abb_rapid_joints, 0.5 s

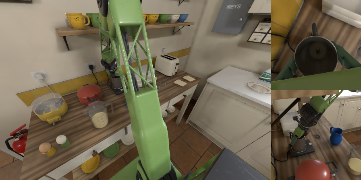R joints 9 24 116 140 -25 75, 772 -176 98, 27 -32 -91, -76 -65 0, 90. Torso joints 556. Camera 11 145 591, 65 -45 -61, -57 -82 0
MoveAbsJ [8.7,24.4,116.4,139.6,-25.3,75.3], vmax, fine, tool0;
g_MoveTo 90.3;
Set_torso [556.1];

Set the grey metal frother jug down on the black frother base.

MoveAbsJ [8.6,24.3,116.5,139.8,-25.5,75.1], vmax, fine, tool0;
g_MoveTo 101.4;
